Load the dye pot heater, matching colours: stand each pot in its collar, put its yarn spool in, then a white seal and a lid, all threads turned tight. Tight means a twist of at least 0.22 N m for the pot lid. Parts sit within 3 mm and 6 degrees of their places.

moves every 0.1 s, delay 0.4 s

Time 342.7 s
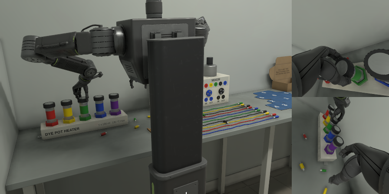C516 R486577583500600500404500528066t512500605i520579605m506579605r491534556l482533550e574499595 L408587571500600500577500436053t513495605i521429606m505429606r492466555l482467550e384514499

L500500498500562499500r500500498l501500498
L500500497500565499500i499510499r500500498
L500500498501558499500m500510499r500500498l500500498
L499499499502550499500e502483507
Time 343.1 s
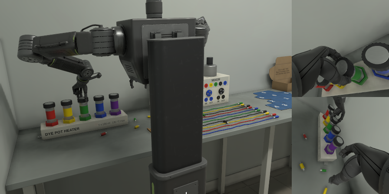C516 R486577583500600500404500528066t512500605i520579605m506579605r491534556l482533550e574499595 L408587570499600499559500419053t514493605i520428606m505428605r492466553l482467548e383513494

L499499500502542500500t500483498r500500498l500500498e501498506
L498499500501541500500
L499500500500547500500
L500499500500555499500t498483498r500499498l500499499
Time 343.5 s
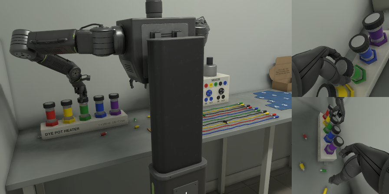C516 R486577583500600500404500528066t512500605i520579605m506579605r491534556l482533550e574499595 L408588570500600498500498400052t513492605i520428605m505427605r492466551l483467546e381507486

L501500500500563498500
L502500500500568498500e513519544
L502500500500570498500
L502499499500568499500r499499499l500499499e522505557
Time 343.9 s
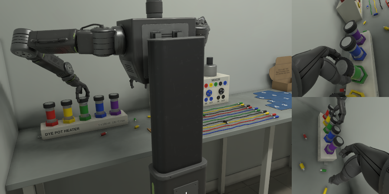C516 R486577583500600500404500528066t512500605i520579605m506579605r491534556l482533550e574499595 L408588570499600499450499413052t514493605i520428605m505428605r492466549l482467544e382508488

L502499499500550499500
L501499499500528500500
L501499499
L501499499499503501500
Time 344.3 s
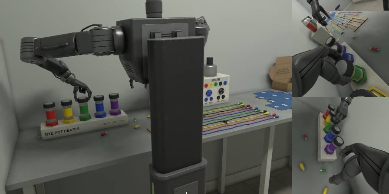C516 R486577583500600500404500528066t512500605i520579605m506579605r491534556l482533550e574499595 L408588570500600500403500477052t513493605i520428605m505428605r492465548l482466544e385515499

L501499499
hold
L501499500500500500500
L501499499500498500500t500490499i500505500m500505499
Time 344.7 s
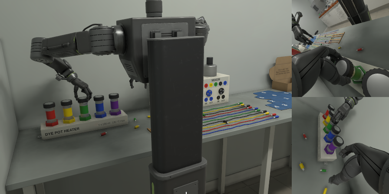C516 R486577583500600500404500528066t512500605i520579605m506579605r491534556l482533550e574499595 L408588570501600501402501521052t512493605i520429605m505428605r491465547l482465543e388516509

L501499499500494500500t500499500i500501500m500501500
L501499499500488500500t500501500i500499500m500499500
L500499499500481500500t500501500i500498500m500498500
L500499499500469500500t500502500i500498500m500498500
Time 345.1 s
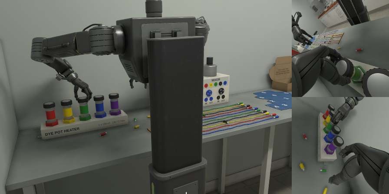C516 R486577583500600500404500528066t512500605i520579605m506579605r491534556l482533550e574499595 L408588570500600500402500521052t512493605i520429605m505428605r491465547l482465543e389516510

L500499499501453500500t500502500i499497500m500498500e485493464
L500499498501440500500t500503500i499497500m500497500
L500499498501432500500m500498500e485483455
L501499498501434500500i500499500
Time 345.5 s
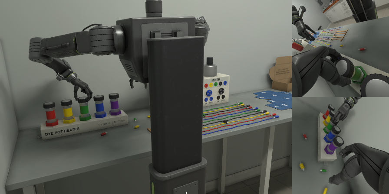C516 R486577583500600500404500528066t512500605i520579605m506579605r491534556l482533550e574499595 L408588570500600500400500506056t512495604i521427605m505426605r491465547l482465543e388516508

L502498499501445499500
L503498500501456499500i500501500
L502498500501462499500e500478497
L503499499500463499500r500500503l500500502
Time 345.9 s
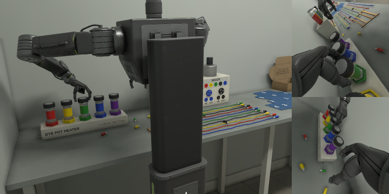C516 R486577583500600500404500528066t512500605i520579605m506579605r491534556l482533550e574499595 L407588570499600499418499442062t512498604i520423605m505423605r491465547l482465543e383513494

L503499498500462499500r500501503l500501503
L502499499501460499500r500501506l500502505
L500499500501457500500l500501503
L499498501501448501500r500501504l500500503e501522505
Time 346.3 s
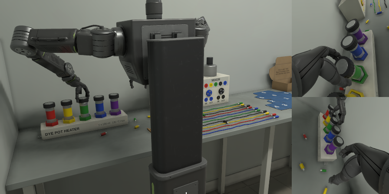C516 R486577583500600500404500528066t512500605i520579605m506579605r491534556l482533550e574499595 L408588570499600499459499409062t512498604i520424605m505423605r491465547l482465543e382505489

L500498501501439501500e504517521
L501498501502432501500r500500502
L501498501502433501500l501500501e512509546
L501499500501452501500
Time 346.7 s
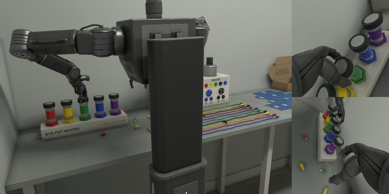C516 R486577583500600500404500528066t512500605i520579605m506579605r491534556l482533550e574499595 L408588570500600499505499400062t512498604i520423605m505423605r491466553l482467547e381508486

L501499499500474501500
hold
Ll500501501
hold
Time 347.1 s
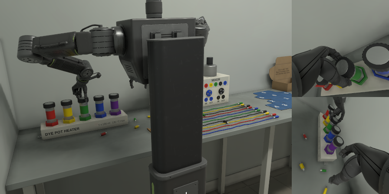C516 R486577583500600500404500528066t512500605i520579605m506579605r491534556l482533550e574499595 L408588570501600500572500430062t512498604i520424605m505423605r491466555l482467549e383514494

hold
hold
L501499500500503501500t501497500i500504500m500503500
L501499500500507501500t501492500i500509500m500508500
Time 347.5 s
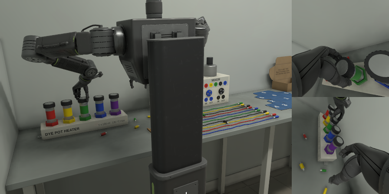C516 R486577583500600500404500528066t512500605i520579605m506579605r491534556l482533550e574499595 L408588570500600500581500441062t512498604i520424605m505423605r492466555l482467550e385514500

L501499500500510500500t500488500i500511500m500512500
L501500499500511500500t500495500i500502500m500502500
L501500499500515500500t500488500i500504500m500502499r500500498l500499498
L501500499500521500500t501481499i499507500m500505499l501500498e496495487
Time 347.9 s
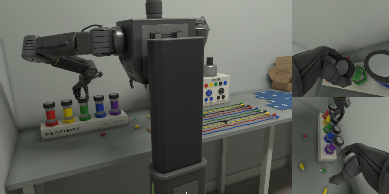C516 R486577583500600500404500528066t512500605i520579605m506579605r491534556l482533550e574499595 L408588570500600500580500441061t512498604i520424605m505423605r491466555l482468550e385514500

L501500499500537500500i499509500m500507499r500500497
L500500499500553500500t501480498i499511500m500509499l501499498e492486470
L500500498500563499500t501481498r500500498l501500498
Re498500500 L501501498500565499500r500500498e496484482
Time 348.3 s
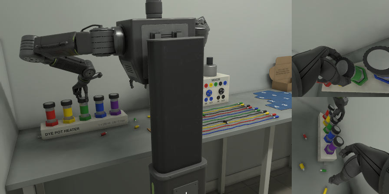C516 R486577583500600500404500528066t512500605i520579605m506579605r491534556l482533550e574499595 L408588570499600500570500429054t513494605i520428605m505428605r492466554l482467549e384514498

L501500499500558499500r500500498l500500498
L500500499501548499500e502482507
L499500500501540500500r500500498l500500498e502493509
L499500501501538500500e499516503
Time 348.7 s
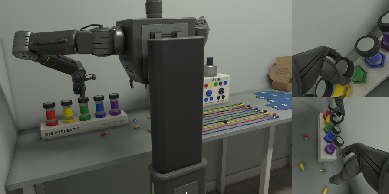C516 R486577583500600500404500528066t512500605i520579605m506579605r491534556l482533550e574499595 L408588570499600499518499402052t513493605i520428606m505428605r492466552l483467547e382510489

L500500500500545501500i499512499r500499498l500499498
L501500499500555499500
L501500499500564499500
L502500499500569498500
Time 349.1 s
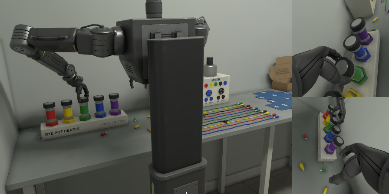C516 R486577583500600500404500528066t512500605i520579605m506579605r491534556l482533550e574499595 L408588570499600500462500407052t513493605i520428606m505428605r492466550l482467545e382504488

L502500499500570499500t499482498r500499499l500499500e517514551
L502500499499569499500e522507557
L502499499499553499500
L501499499499531500500
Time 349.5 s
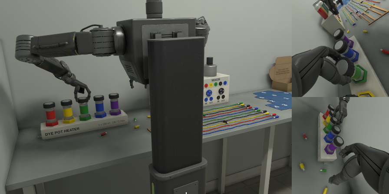C516 R486577583500600500404500528066t512500605i520579605m506579605r491534556l482533550e574499595 L408588571499600500415499448052t514493605i520428605m505428605r492465548l482466543e382513491

hold
Lt498481498i500511499m500508499r499499499
hold
hold
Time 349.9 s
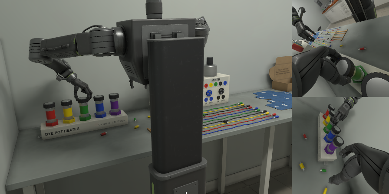C516 R486577583500600500404500528066t512500605i520579605m506579605r491534556l482533550e574499595 L408588571501600501401501516052t514493605i520428605m505429605r492465547l482465543e387517507

hold
L501500499500496500500t500484499i499509500m500507499e500498500
L501500499500491500500t500493500i499504500m500503500e498497496
L501500499500483500500t500501500i500499500m500499500
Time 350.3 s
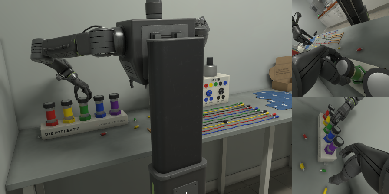C516 R486577583500600500404500528066t512500605i520579605m506579605r491534556l482533550e574499595 L408588570500600501402500522052t512493605i520428605m505428605r491464547l482465543e389517510

L501500499500475500500i500499500m500499500
L500499499500459500500t501501500i500498500m500498500
L500499499500445500500t501502500i500498500m500498500e485492461
L500499498500434500500t501503500i500497500m500497500
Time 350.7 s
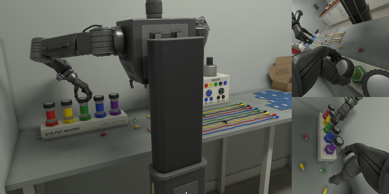C516 R486577583500600500404500528066t512500605i520579605m506579605r491534556l482533550e574499595 L408588570500600500401500516053t511494605i520428605m505428605r491464547l482465543e388516509

L500499498501432500500t500502500i500497500
Re499500500 L502499498501440499500i500498500e493478473
L503498500502452499500
L502498500501460499500r500501501l500500501e499479495
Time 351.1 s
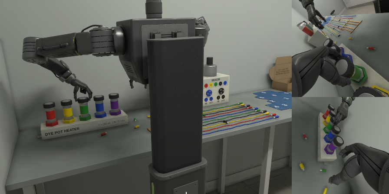C516 R486577583500600500404500528066t512500605i520579605m506579605r491534556l482533550e574499595 L408588571499600500405499468058t512496605i521425605m505425605r491464547l482465543e385515500

L502498500501464500500l500500502
L503499498500463499500t501500500i499500500r500502505l500501503
L503499498501461499500r500501503l501502505e498511492
L501498499501459500500r501502504
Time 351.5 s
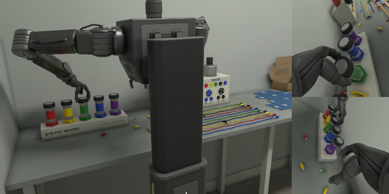C516 R486577583500600500404500528066t512500605i520579605m506579605r491534556l482533550e574499595 L408588570499600500446499416062t512498605i521423605m505424605r491464547l482465543e382508489

L500498501501452501500r500500504l500500502
L499498502501442501500r500500504l500500501e503517516
L500498502501434501500l500500501
L501498501502430501500e511511544
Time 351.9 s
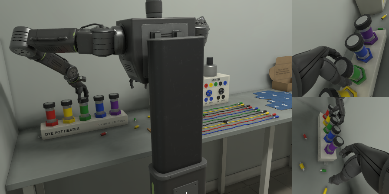C516 R486577583500600500404500528066t512500605i520579605m506579605r491534556l482533550e574498595 L409588570500600499486499401062t512498605i520423605m505424605r491466551l482466547e382506487

L502498500501443501500
L502499499501465501500
Ll501500501
L500500498
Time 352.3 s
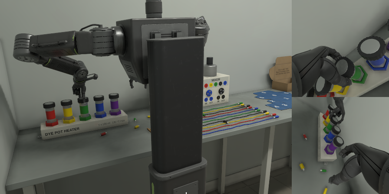C516 R486577583500600500404500528066t512500605i520579605m506579605r491534556l482533550e574498595 L408588570500600499550499413062t513498605i520423605m505423605r491466555l482467549e382512490

hold
hold
hold
hold
